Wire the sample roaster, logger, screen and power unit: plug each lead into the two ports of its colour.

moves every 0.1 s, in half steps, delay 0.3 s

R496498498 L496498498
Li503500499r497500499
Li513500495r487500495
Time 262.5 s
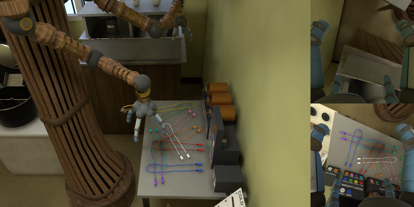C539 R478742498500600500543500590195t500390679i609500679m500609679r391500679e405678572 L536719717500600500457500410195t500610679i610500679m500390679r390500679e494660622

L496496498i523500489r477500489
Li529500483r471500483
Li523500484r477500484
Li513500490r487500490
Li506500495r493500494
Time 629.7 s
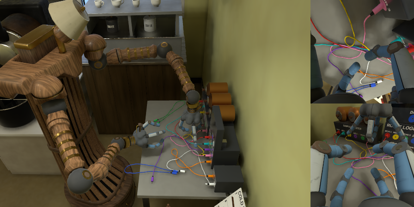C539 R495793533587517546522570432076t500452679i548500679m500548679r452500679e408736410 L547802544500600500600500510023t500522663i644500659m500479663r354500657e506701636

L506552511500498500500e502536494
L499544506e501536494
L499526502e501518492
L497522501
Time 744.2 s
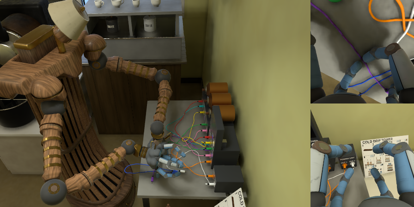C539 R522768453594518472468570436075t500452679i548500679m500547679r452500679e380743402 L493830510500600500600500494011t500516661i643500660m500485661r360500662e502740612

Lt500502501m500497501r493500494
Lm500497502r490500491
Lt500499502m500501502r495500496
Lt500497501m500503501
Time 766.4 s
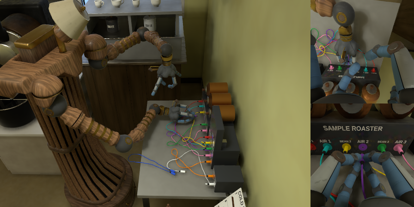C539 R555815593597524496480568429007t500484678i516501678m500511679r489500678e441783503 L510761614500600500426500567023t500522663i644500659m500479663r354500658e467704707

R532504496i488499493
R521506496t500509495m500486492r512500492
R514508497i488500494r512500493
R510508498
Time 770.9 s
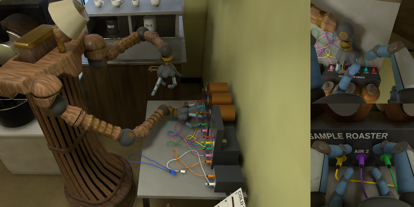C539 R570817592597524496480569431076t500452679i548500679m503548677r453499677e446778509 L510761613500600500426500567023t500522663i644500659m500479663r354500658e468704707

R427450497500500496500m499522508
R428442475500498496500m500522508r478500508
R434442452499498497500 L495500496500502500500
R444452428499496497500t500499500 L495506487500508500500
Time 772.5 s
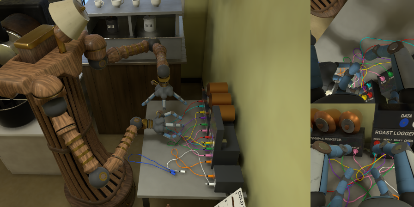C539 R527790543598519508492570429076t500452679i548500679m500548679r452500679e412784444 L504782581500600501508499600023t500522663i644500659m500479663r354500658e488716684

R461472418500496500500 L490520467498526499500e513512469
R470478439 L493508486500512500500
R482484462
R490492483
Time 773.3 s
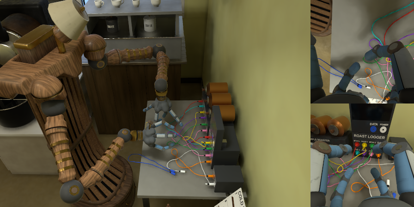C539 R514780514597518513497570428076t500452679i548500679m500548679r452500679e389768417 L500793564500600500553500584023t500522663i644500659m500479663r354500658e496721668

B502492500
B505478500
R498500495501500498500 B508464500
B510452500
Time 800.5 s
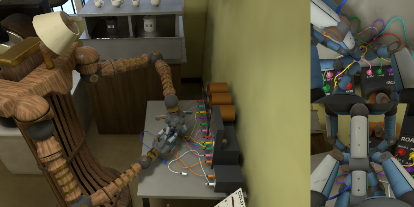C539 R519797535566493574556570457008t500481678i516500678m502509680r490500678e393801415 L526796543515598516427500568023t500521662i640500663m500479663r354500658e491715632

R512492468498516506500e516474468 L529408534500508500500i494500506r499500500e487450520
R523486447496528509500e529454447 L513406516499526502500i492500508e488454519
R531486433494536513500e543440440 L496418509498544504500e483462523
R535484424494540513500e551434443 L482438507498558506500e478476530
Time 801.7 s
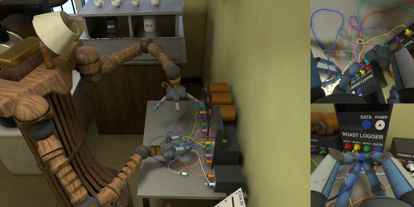C539 R540793501597516520503572431008t500481678i516500678m502509680r490500678e409781401 L526766560512599499507500600023t500521662i646500657m500479663r355500659e475701654

R519514497498516504500 L486500503501518503500
L491498500502508501500
R498498499500502500500 L494498498500502500500
L497498497
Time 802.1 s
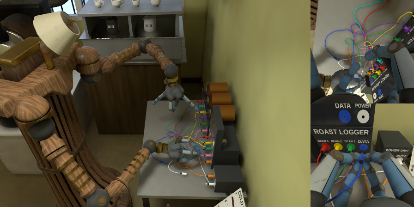C539 R551800496597524498482569430008t500481678i516500678m502509680r490500678e419782412 L521767561508600496537500593023t500521662i646500657m500479663r355500659e472703658

hold
R503500499
R512502497499498497500
R525502493499496493500
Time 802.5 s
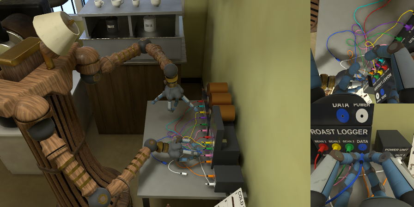C539 R551800495597524496480569430008t500481678i516500678m502509680r490500678e420783414 L521767561508600496539500592023t500521662i646500657m500479663r355500659e472704658

R536504492500494489500
R535508494500494491500
R526510496
R519508497
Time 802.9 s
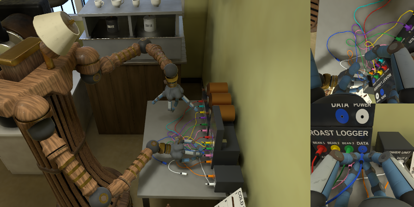C539 R556800495598521498484569429008t500481678i516500678m502509680r490500678e421782415 L521767561508600496539500592023t500521662i646500657m500479663r355500659e472704658

R512508498501500498500
R508508497
R505506498
R505502498
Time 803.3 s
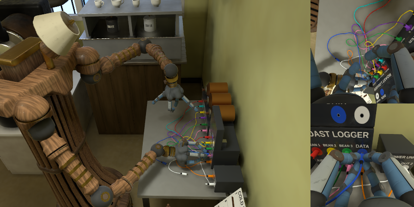C539 R562803494598518500487569429008t500481678i516500678m502509680r490500678e423782416 L521767561508600496539500592023t500521662i646500657m500479663r355500659e472704658

R503502499
R503502499
R504502500
R505502498
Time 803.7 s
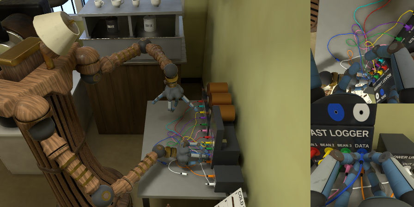C539 R564804494598518500487569429008t500481678i515500678m502509680r490500678e424782417 L521767561508600496539500592023t500521662i646500657m500479663r355500659e472704658

hold
hold
hold
R501500498t500518489i474500483m498470478r528500480
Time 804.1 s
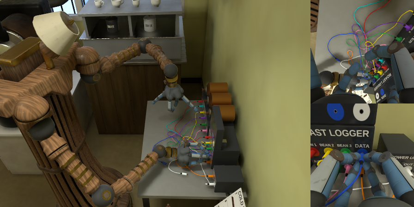C539 R564805494598517500488569429008t500481678i515500678m502508680r490500679e424782418 L521767561508600496539500592023t500521662i646500657m500479663r355500659e472704658

R503502497t500529479i459500467m498455460r543500463
R505502498t500537471i451499454m498447445r551500448
R508500497i451498454m497447444r551500448
R511498496
R515498496
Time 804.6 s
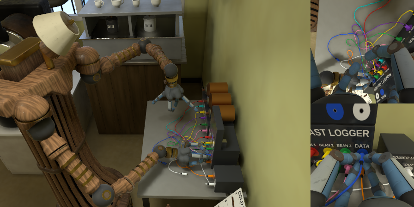C539 R565805494598517500488569429006t500482677i513504676m503508679r491499678e425782418 L521767561508600496539500592023t500521662i646500657m500479663r355500659e472704658

R518500495
R519500495
R519500495
R522500494
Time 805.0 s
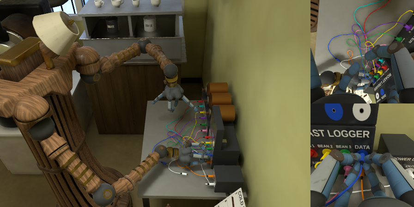C539 R567805494598517500488569429005t500483677i513505676m502508679r492499677e426781419 L521767561508600496539500592023t500521662i646500657m500479663r355500659e472704658

hold
R518500493
R509500493
R501498494
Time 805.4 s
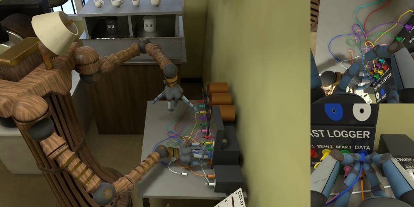C539 R567805494598517500488569429005t500483676i513505676m501508679r492500677e426781420 L520767561508600496539500592023t500521662i646500657m500479663r355500659e472704658

R497498497
R494498498
hold
hold
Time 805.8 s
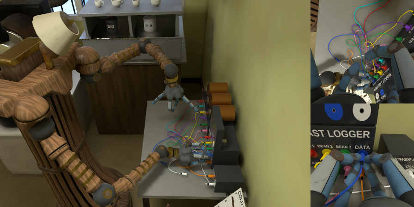C539 R567805494598517500488569429005t500483677i513505676m501508679r492499677e426781419 L521767562508600496539500592023t500521662i646500657m500479663r355500659e472704658

R499498497t500530477i458496462m499453453r544501457
R501498498t500508491i484496485m499483480r515501483
Rt500480501i520496501m499524498r476501500
Rt500473502i534496503m499539500r461501502
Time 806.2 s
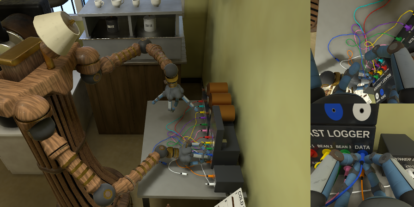C539 R567805494598518500488569429005t500483677i513505676m501508679r492499677e426781419 L521767562508600496539500592023t500521662i646500657m500479663r355500659e472704659

Rt500468504m499538504
Rt500483502
R494496499t500495501i508499501
R489496500
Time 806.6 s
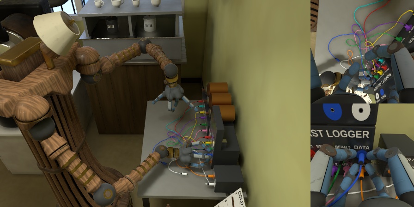C539 R567805494598518500487569429050t500462678i534501677m500532677r468500677e426781419 L521767561508600496539500592023t500521662i646500657m500479663r355500659e472704658

R481496498t500502500m500501500
R472494499
R462488501
R454484502 L497498497
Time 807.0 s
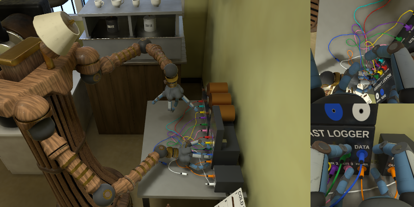C539 R566805494598518500487569429076t500451679i547500679m500547679r453500679e425781418 L521767561508600496539500592023t500521662i646500657m500479663r355500659e472704658

R441470501 L495504487
R431454498 L491512470
R429444482 L485524443502504501500e538510458
R431444464e456496451 L484536421e550514439
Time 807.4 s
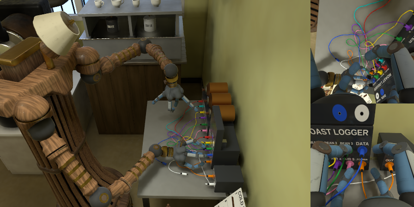C539 R557802494598518500487569429075t500452679i548500679m500548679r453500679e421783415 L521767561508600496539500592023t500521662i646500657m500479663r355500659e472704658

R435452439e446494439 L481542407501506503500e555520428
R439464424e438488432 L480544404501508503500e556524422
R442466416e432480429 L480542404501508503500e554526416
R442470418502498501500e430476430 L478544405501506503500e549528412
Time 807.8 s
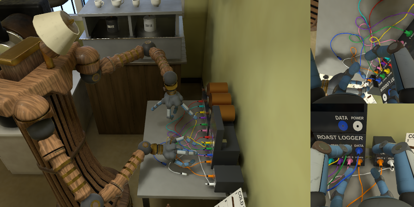C539 R542791489598518500488569429075t500452679i548500679m500548679r452500679e413782406 L518774548507600497541500591023t500521662i646500657m500479663r355500659e479706650

R442470418 L478546405501506503500e544526412
R442470416 L480544404501508503500
R445470420 L480544404501508503500
R450474428 L480544406501508503500
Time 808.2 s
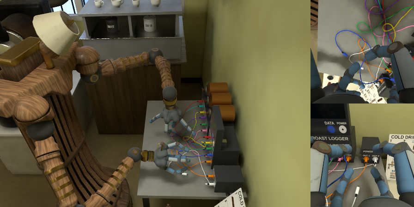C539 R530785472598518501488570429075t500452679i548500679m500548679r452500679e398779391 L514784527504600498546500589023t500521662i646500657m500479663r355500659e491711633

R464480447 L479548408502506501500e525530402
R477488468 L481554413502506501500e519530406
R489494484 L484562426e511538420
L487568444497502501500e504540441
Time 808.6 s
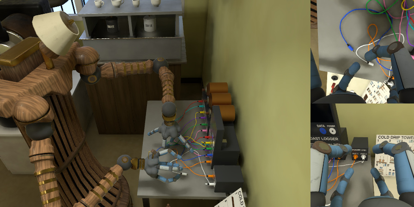C539 R519779455598518501488570430075t500452679i548500679m500548679r452500679e382771377 L511795506501600500551500586023t500521662i646500657m500479663r355500659e499717612

L494554469498502499500e500532465
L497536492
L499516502
L497504503
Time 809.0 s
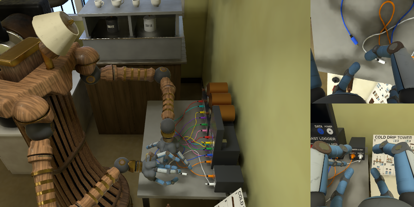C539 R517778452598518501488570430075t500452679i548500679m500548679r452500679e377769374 L508809491499600501553499585023t500521662i646500657m500479663r355500659e501724594

hold
hold
hold
hold
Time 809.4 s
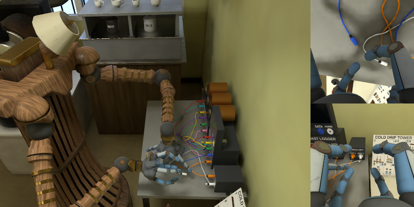C539 R517778452598518501488570429075t500452679i548500679m500548679r452500679e378769374 L508812490500600501554499584023t500521662i646500657m500479663r355500659e501727593

L498498504
hold
L498500504
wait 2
L499498502
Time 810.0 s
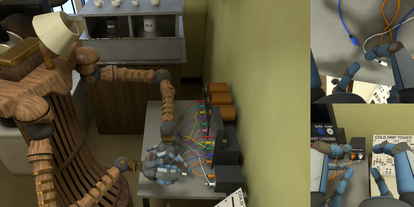C539 R517778452598518501488570429075t500452679i548500679m500548679r452500679e378769374 L508812490500600501554499584023t500521662i646500657m500479663r355500659e501727593

L497502503500502500500
L491508505498506499500
L483522508498514499500
L477538512500524500500
L477544512499526502500
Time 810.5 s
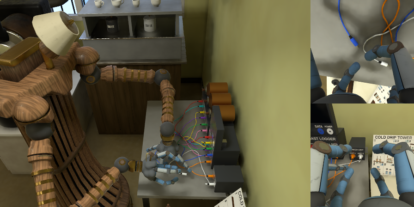C539 R517778452598518501488570430075t500452679i548500679m500548679r452500679e378769374 L507813490500600501555499584023t500521662i646500657m500479663r355500659e501728593

L483544508497520501500
L489538504498512499500e496516498
L495528502
L497520503
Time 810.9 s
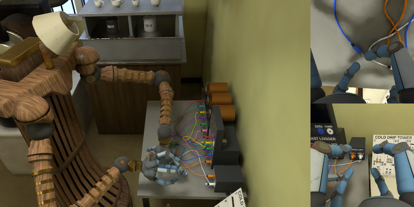C539 R517778452598518501488570430075t500452679i548500679m500548679r452500679e378769374 L503821492500600500567500574023t500521662i646500657m500479663r355500659e500732595

L497516501
L497512501
L497508501
L499502502500500500500
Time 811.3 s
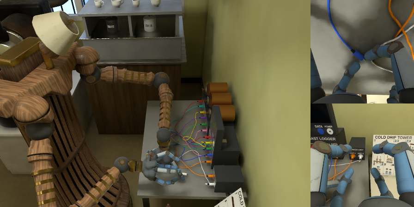C539 R517778452598518501488570430075t500452679i548500679m500548679r452500679e378769374 L502828493500600499570500571023t500521662i646500657m500479663r355500659e499735595

hold
L499498502
hold
hold
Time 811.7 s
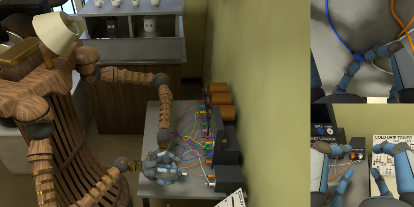C539 R517778452598518501488570429075t500452679i548500679m500548679r452500679e378769374 L502829493500600499570500571023t500521662i646500657m500479663r355500659e499736595

Lt500495500m500505500
hold
Lm500505500
Lt500495500m500506499
Lm500505500
Lt500495501m500505500
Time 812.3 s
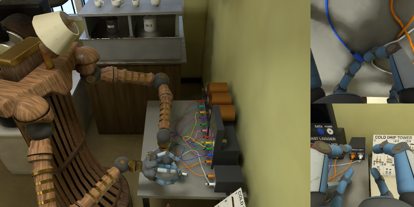C539 R517778452598518501488570429075t500452679i548500679m500548679r452500679e378769374 L502829493500600499570500571015t500517663i646500657m500483663r355500659e499736595

Lt500496497i499500501m500507495r500500499
Lt500487488i493500506m500521481r503500502
Lt500479479m500532466r506500505
Lt500480480i492500506m500531468r506500505
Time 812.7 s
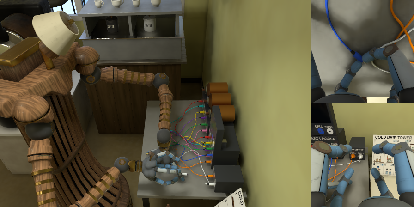C539 R517778452598518501488570429075t500452679i548500679m500548679r452500679e378769374 L502829493500600499570500571007t500513664i646500657m500486664r355500659e499736595

Lt500478480i492500506m500533467r504500503
Li492500506m500533466r504500502
L499496502t500477479i492500505m500534465r503500502
L499494502t500477478i492500505m500534464r506500504
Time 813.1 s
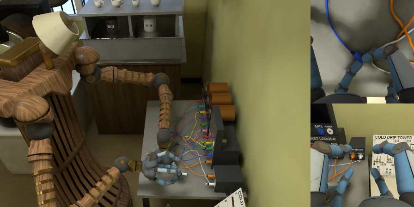C539 R517778452598518501488570430075t500452679i548500679m500548679r452500679e378769374 L502829493500600499570500571006t500513663i638500664m500487663r365500667e499736595

L497488501i492500505m500535463r508500505
L497480501t500477477i492500505m500535462r506500504
L498470504i491500505m500536461r504500502
L499460506t500476476i492500504r504500502
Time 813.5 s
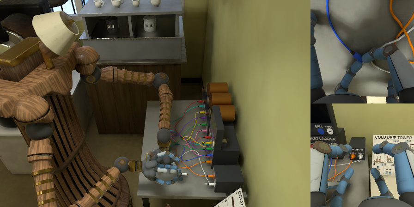C539 R517778452598518501488570429075t500452679i548500679m500548679r452500679e378769374 L502828493500600500570500571006t500512663i629500670m500487663r370500670e499736595

L504448515500492500500i493500503e504472515
L513436530499476497500r504500502e502466536
L518436545497458497500e497472553
L523446558496444494500r504500502e490482563
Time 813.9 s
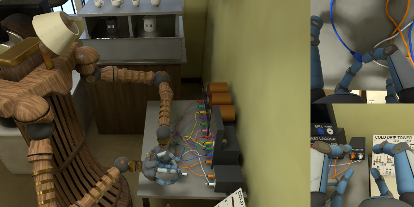C539 R517778452598518501488570430075t500452679i548500679m500548679r452500679e378769374 L502821493500600499570500572006t500512663i619500675m500487663r376500674e500733596

R496502509501496498500 L525458563497436492500e486492562
R489508519501492498500 L525466563497434492500e485496555
R481520540499484497500 L523472558499434493500e487496545
R471530562500472496500e477512503 L522472555500434491500i499500501r502500501e489492536
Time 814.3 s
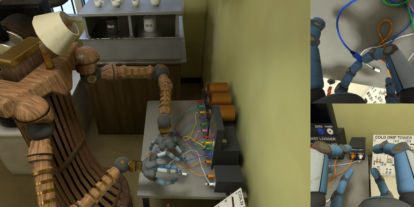C539 R517778452598518502488570430075t500452679i548500679m500548679r452500679e378769374 L507809504505600498541500591006t500512663i617500676m500487663r380500676e499727607

R463540576502464494500 L522472555501434492500e491492526
R460544583502462494500 L522472555503434493500e492492523
R460546587502460494500 L524470556504434491500e493492521
R460548587502458494500 L527468559504434491500e493490521
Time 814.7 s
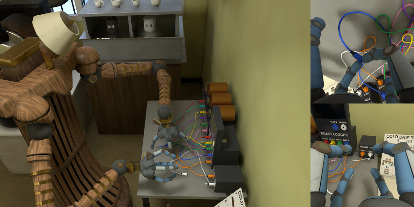C539 R512783463597515517501570429075t500452679i548500679m500548679r452500679e374770375 L513802516512599500491501600006t500512663i616500677m500487663r382500676e495725619

R460548587502458494500 L528472567505438493500e492486525
R460548587502458494500 L531478574506444496500
R461546586502460494500 L527490564506460496500
R462546584502462496500 L515512537503482497500
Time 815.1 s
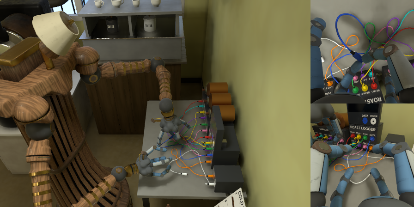C539 R503793483589510544525571434075t500452679i548500679m500548679r452500679e368776377 L519796530515598510444501583006t500512663i616500677m500487663r383500677e493723625

R470538570502466496500 L503518512
R480524546501476498500 L499510502
R488512523501486498500
R493504510
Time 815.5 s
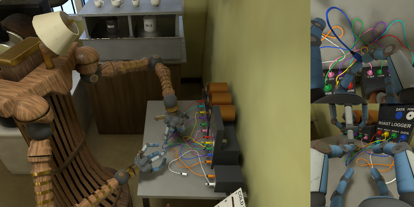C539 R495803502573506568545570445075t500452679i548500679m500548679r452500679e366784384 L523796541514598516426500567006t500512663i616500677m500487663r383500677e490723631

hold
hold
hold
hold
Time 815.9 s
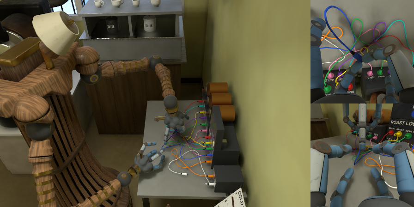C539 R493806507567505574551570450075t500452679i548500679m500548679r452500679e367788388 L524797541515598516426500567006t500512663i616500677m500487663r383500677e490723631

hold
L496498498
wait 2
L498498499
hold
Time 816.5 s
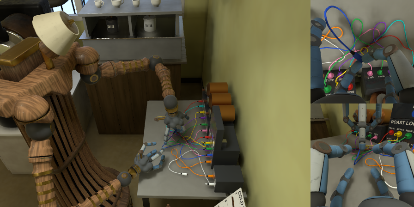C539 R493806507567505574550570450075t500452679i548500679m500548679r452500679e367788388 L524797541515598516426500567006t500512663i616500677m500487663r383500677e490723631

Rt500503500i497500500m500498500r503500500
R504498506t500505500i495500500m500495500r505500500
R512496514503500499500i495500500r505500500
R522494525505500498500t500505500i495500500m500495500r505500500
R531490535507500494500t500505500i495500500m500495500r505500500
R536488542508500492500t500505500i495500500r505500500
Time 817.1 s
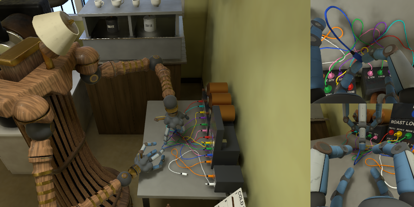C539 R493806508567505574550570450071t500455679i546500679m500546679r454500679e368788388 L523797541515598516426500567006t500512663i616500677m500487663r383500677e490723631

R540488543508500491500t500505500i495500500m500495500r505500500
R539490545510500491500t500505500i495500500m500495500r505500500
R538488543509500493500t500505500i495500500m500495500r505500500
R538486543506500496500t500505500i495500500m500495500r505500500
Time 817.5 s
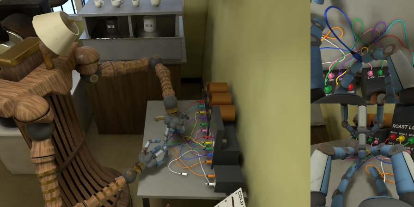C539 R500804515567499574553571453059t500461679i540500679m500540679r460500679e372795397 L524797541515598516426500567006t500512663i616500677m500487663r383500677e490723631

R538486543503500497500t500505500i495500500m500495500r505500500
R535486541t500505500i495500500m500495500r505500500
R532486536t500505500i495500500m500495500r505500500
R525488528t500505500i495500500m500495500r505500500
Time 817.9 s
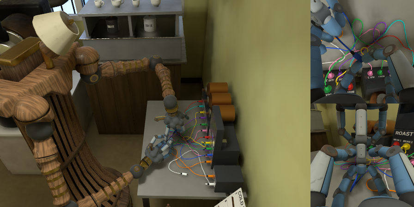C539 R509801525566491575557571458047t500467679i534500679m500535679r466500679e378803411 L523797541515598516426500567006t500512663i616500677m500487663r383500677e490723631

R517490521t500505500i494500500m500495500r505500500
R513492514t500505500i494500500m500495500r505500500
R509492510t500505500i494500500m500495500r506500500
R504494506t500505500i494500500m500495500r506500500
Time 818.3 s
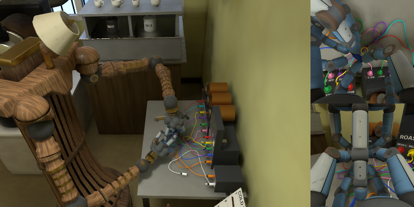C539 R517799533565490575557571459035t500474679i528500679m500529679r472500679e387803417 L524797541515598516426500567006t500512663i616500677m500487663r383500677e490723631

R501496503t500505500i494500500m500495500r506500500
Rt500505500i494500500m500494500r506500500
R499498502t500501500i494500500m500494500r506500500
Ri493500499m500494499r506500499
